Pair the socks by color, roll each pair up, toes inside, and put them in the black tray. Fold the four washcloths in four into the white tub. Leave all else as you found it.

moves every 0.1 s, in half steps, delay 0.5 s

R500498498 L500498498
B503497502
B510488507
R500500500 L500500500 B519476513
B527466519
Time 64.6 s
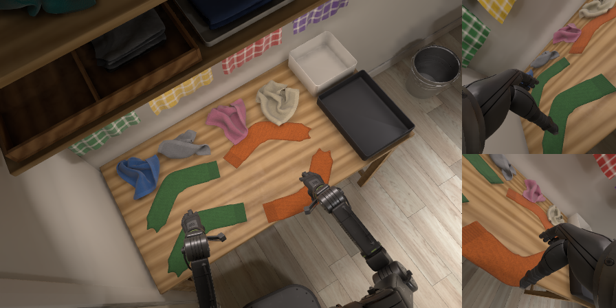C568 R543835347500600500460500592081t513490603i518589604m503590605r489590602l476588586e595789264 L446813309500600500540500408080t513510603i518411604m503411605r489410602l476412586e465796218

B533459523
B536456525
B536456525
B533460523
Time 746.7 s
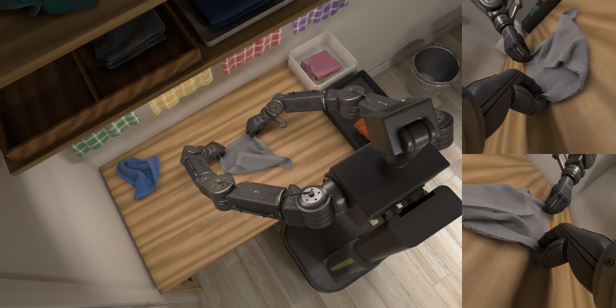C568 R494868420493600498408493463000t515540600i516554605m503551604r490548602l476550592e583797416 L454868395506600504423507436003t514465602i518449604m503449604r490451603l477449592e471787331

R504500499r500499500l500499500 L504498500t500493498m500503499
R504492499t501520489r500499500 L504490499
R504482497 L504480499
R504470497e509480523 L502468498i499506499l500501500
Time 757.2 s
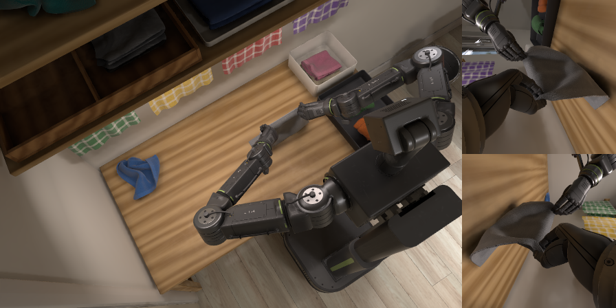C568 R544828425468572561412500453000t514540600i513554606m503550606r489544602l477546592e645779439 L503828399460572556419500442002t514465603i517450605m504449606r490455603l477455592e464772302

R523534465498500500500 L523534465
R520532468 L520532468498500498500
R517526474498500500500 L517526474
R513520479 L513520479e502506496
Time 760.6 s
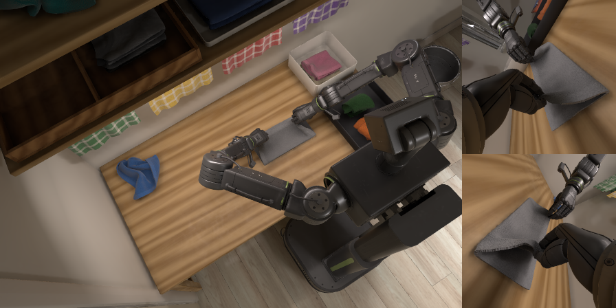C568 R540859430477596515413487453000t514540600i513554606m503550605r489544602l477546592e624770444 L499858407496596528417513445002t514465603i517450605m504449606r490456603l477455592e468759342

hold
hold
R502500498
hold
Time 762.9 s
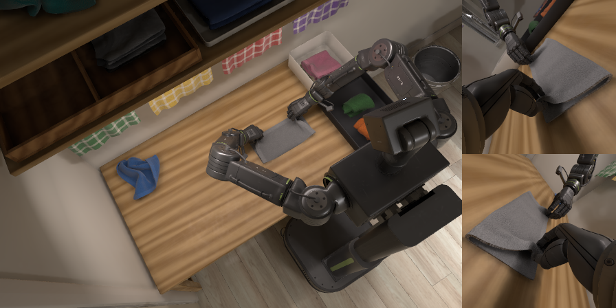C568 R538865438483598503412486454008t514532603i517552605m503552605r489551602l477552592e609766442 L494865412506599516418514445011t513471604i518448605m503447605r490450602l477447592e472766349

R510498503t500499500i500502500m500502500r500502500l500502500e508504501 L495496495t500502500i500498500m500498500r500498500l500498500e497508492
R510498503t500494500i500506500m500506500r500506500l500506500 L495498495t500507500i500494500m500493500r500493500l500493500e497506490
R510498503t500498500i500502500m500502500r500502500l500502500 L493498495t500502500i500498500m500498500r500498500l500498500e497508492
R510498501t500493500i500507500m500507500r500507500l500507500 L493498493t500507500i500493500m500493500r500493500l500494500e497506492
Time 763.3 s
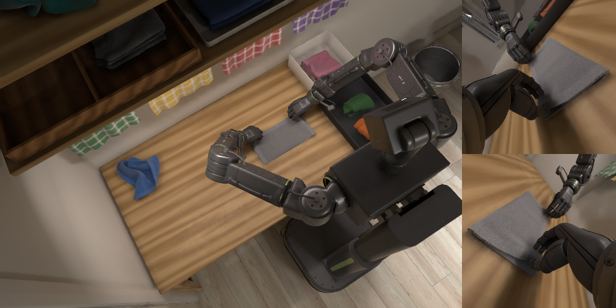C568 R540865438483598503412486454024t512521605i518557605m503557605r489558602l477559592e611766442 L493865411506599516418514445025t513480604i518442605m503442605r490441602l477440592e471767348

R510498501t500498500i500502500m500502500r500502500l500502500 L493498493t500502500i500498500m500498500r500498500l500498500e499506496
R510498503t500493500i500506500m500506500r500506500l500506500 L495498493t500507500i500493500m500493500r500493500l500493500e499506494
R510498503t500493500i500507500m500506500r500507500l500506499 L495498495t500506500l501497500e499508494
Ri500506500r500506500 L497498496
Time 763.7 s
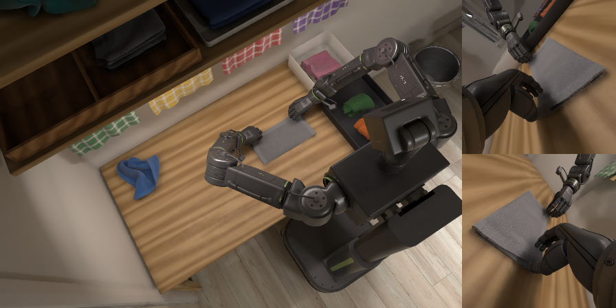C568 R541865439483598503412486454033t512516604i518563605m503563605r489563602l477565592e613767443 L492865410506599516418514445036t512485604i518436605m503436605r490436602l477434592e470768345

Lm500498500l500498500
Rl500501500 Ll500498500
R502498498 L502496498
R504488500 L500486496
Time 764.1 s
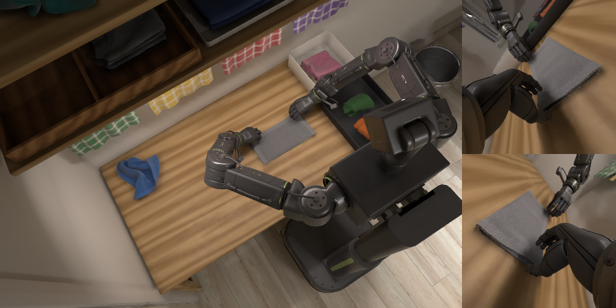C568 R542865440483598503412486454042t512512605i518567605m503567605r489567602l477569592e614766443 L491865410506598516418514445044t512489604i518432605m503432605r490431602l476429592e469769343

R506474501 L497474496
R510458503 L495458493e488476480
R512446503 L491448493e485474472
R513444506e520456504 L491444491e485474472
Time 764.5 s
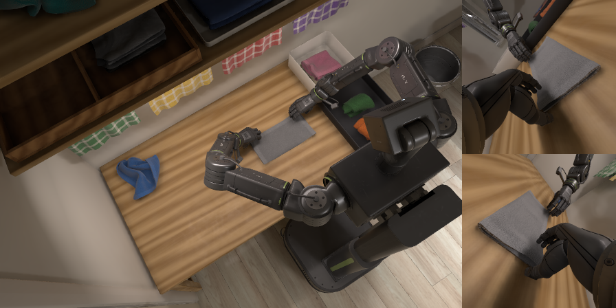C568 R543865440483598503412486454053t512506605i518573605m503572605r489573602l476575591e614766443 L490865409506599516418514445053t512494604i518428605m503427605r490427602l477425592e469769342

R512446503e520462504 L491446493e487476472
R510456503 L493456493
R508468503 L495466495
R506480501
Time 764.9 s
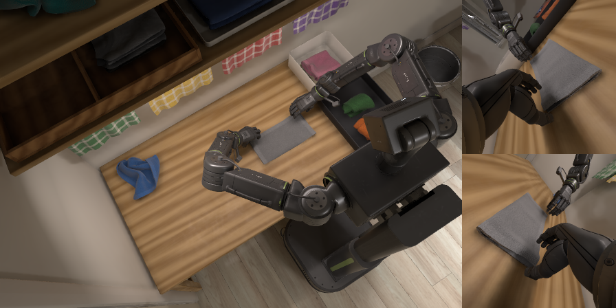C568 R544861440483598503412486454054t512506605i518573605m503572605r489573602l476575591e616763444 L489861409506598516418514445054t512494604i518428605m503427605r490427602l477426592e468766341

L500490498
hold
hold
hold
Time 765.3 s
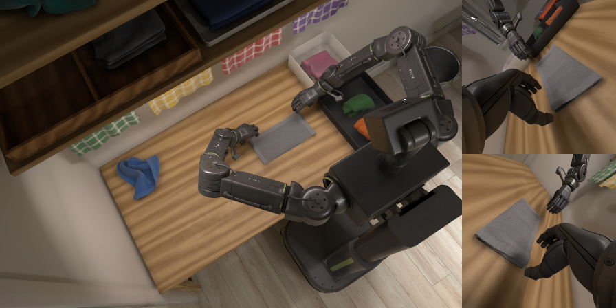C568 R546851442483598503412486454054t512506605i518573605m503572605r489573602l476575592e619756444 L487851407506598516418514445054t512494604i518428605m503427605r490427602l477426592e465762335

Re504506500
Re516518502
Re526528503
Re530534502 Le502504502
Re532536500
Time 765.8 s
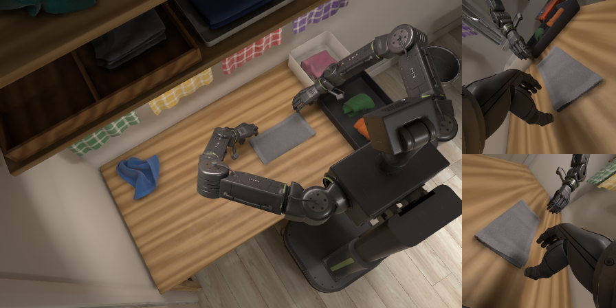C568 R546850442483598503412486454054t512506605i518573605m503572605r489573602l476575592e620753444 L487850407506599516418514445054t512494604i518428605m503427605r490427602l477426592e465760334

Re528540499
Re531542498
Re531544496
Re531546494
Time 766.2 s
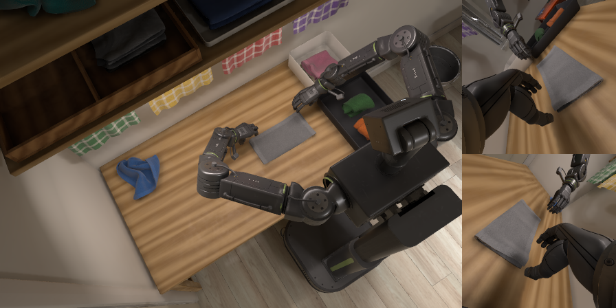C568 R546850442483598503412486454054t512506605i518573605m503572605r489573602l476575592e623755445 L487850407506599516418514445054t512494604i518428605m503427605r490427602l477426592e465760334

Re533556490
Re536562486
Re534570482
R500500500e533576476
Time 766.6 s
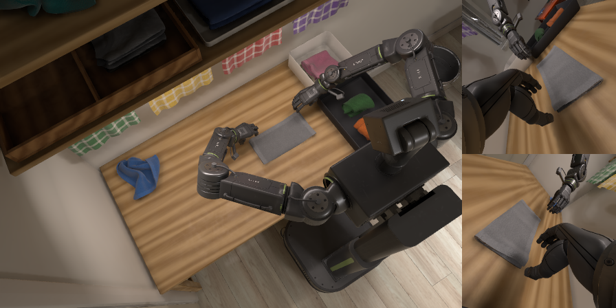C568 R546850442483598503412486454054t512506605i518573605m503572605r489573602l476575592e628761445 L487850407506599516418514445054t512494604i518428605m503427605r490427602l477426592e465761334

Re530582471
Re524584467
R504500500e518568470
R504498500e508540481
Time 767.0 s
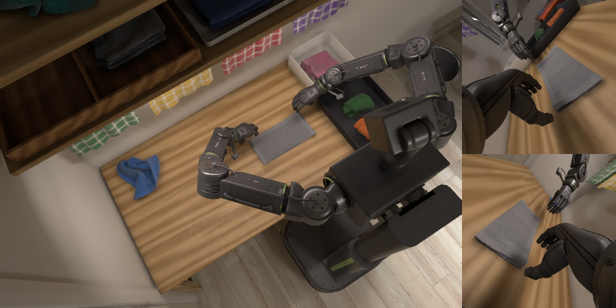C568 R546850442483598503412486454054t512506605i518573605m503572605r489573602l476575592e634770443 L487850407506598516418514445054t512494604i518428605m503427605r490427602l477426592e465760334

hold
hold
hold
R499498496 L500498496t500499500i500501500m500501500l500499500
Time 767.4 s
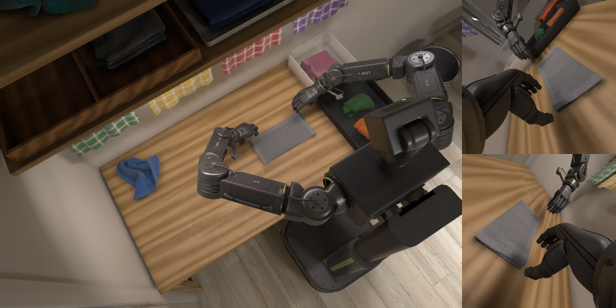C568 R546850442483599503412486454054t512506605i518573605m503572605r489573602l476575592e640783439 L487850407506599516418514445054t512494604i518428605m503427605r490427602l477426592e465760334

R491496489t500497500i500503500m500504500r500503500l500503499 L497496490500494500500t500494500i500506500m500505500r500505500l500504500
R482496480500498498500 L490494481498486500500l500504500
R472496468499498496500 L482490469498478500500t500499500i500501500m500501500r500505500l500504499e488498454
R463496459499496494500 L477486461496472498500t500495500i500502500m500501500r500502500e485498440
R456498452499498492500 L473484456496468498500t500499500i500501500m500502500l499495498e486494434
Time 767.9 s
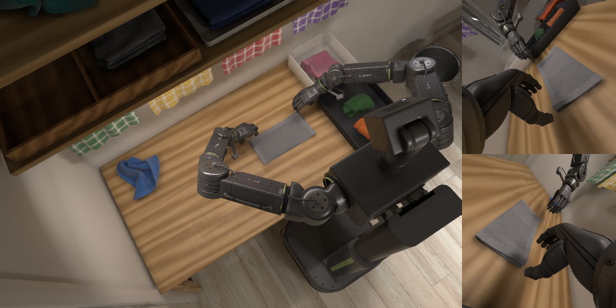C568 R546850442483599503412486454054t512506605i518573605m503572605r489573602l476575592e642788437 L487850407506599516418514445054t512494604i518428605m503427605r490427602l477426592e465760334

R454500452499498492500 L473484454496466498500t500496500i500503500m500502500l499499499e489490440
R456506452499498492500 L473484454496466498500t500501500i500500501l500501500e491488440
R458512452499496494500 L473484456496466498500t500501500i500499500e493486441
R460516453499496494500 L473486456494466497500i500499500e497486443
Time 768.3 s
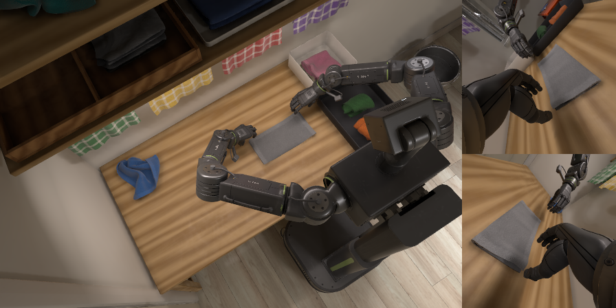C568 R543850439484599503412487454059t512504605i518575605m503576605r489576602l476577591e639788437 L486849405505599516422514440044t512489604i518433605m503431605r490432602l478431593e464759330

R459520455499496494500 L473484454494466497500e499486443
R463528457499498494500 L473484454494466499500e501484446
R465536459501498494500 L473484454496466500500
R470542464501498494500 L475484457496466500500e504484452
